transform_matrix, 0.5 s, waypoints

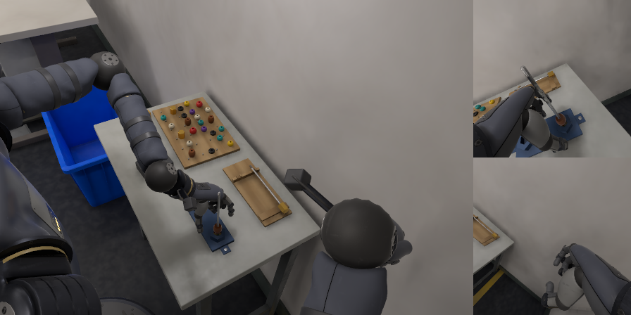R 478 -392 385, 0 0 -100, 100 0 0, 21, tips 16 22 106, 17 73 107, 6 44 74, -10 40 66, -22 39 59. L 460 -56 75, -1 -28 -96, -100 9 -2, 55, tips 16 1 124, 15 -94 125, 6 -44 74, -10 -40 66, -21 -39 59. Base. Camera 143 -465 895, 45 50 -74, 78 -62 6
right matrix: -0.001 1.000 0.001 0.478 1.000 0.001 0.003 -0.392 0.003 0.001 -1.000 0.385; gripper: 0.021; thumb: 0.016 0.022 0.106; index: 0.017 0.073 0.107; middle: 0.006 0.044 0.074; ring: -0.010 0.040 0.066; little: -0.022 0.039 0.059
left matrix: -0.093 -0.996 -0.005 0.460 -0.956 0.090 -0.279 -0.056 0.278 -0.021 -0.960 0.075; gripper: 0.055; thumb: 0.016 0.001 0.124; index: 0.015 -0.094 0.125; middle: 0.006 -0.044 0.074; ring: -0.010 -0.040 0.066; little: -0.021 -0.039 0.059
base: 0.000 0.000 0.000

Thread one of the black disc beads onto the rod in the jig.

right matrix: 0.000 1.000 0.001 0.478 1.000 0.000 0.003 -0.391 0.003 0.001 -1.000 0.385; thumb: 0.016 0.023 0.106; middle: 0.006 0.044 0.073; ring: -0.010 0.040 0.065; little: -0.021 0.039 0.059
left matrix: -0.290 -0.956 -0.043 0.522 -0.931 0.292 -0.221 0.005 0.224 -0.024 -0.974 0.121; gripper: 0.024; thumb: 0.017 -0.022 0.106; index: 0.016 -0.075 0.108
